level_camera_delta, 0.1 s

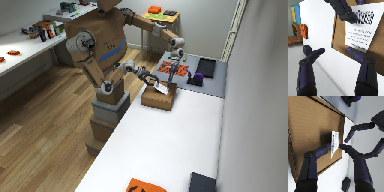R 92 811 1104, 80 61 -2, 59 -78 -19, 18, tips 0 -18 146, 0 16 147. L 175 794 1058, -28 72 -63, 4 67 74, 60, tips 0 38 146, 0 -38 147. Base. Camera 947, 0 64 76, 100 0 0

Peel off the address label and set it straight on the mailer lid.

R500505500502500507501t500500500i500500500 L498503500500500500501i500500500
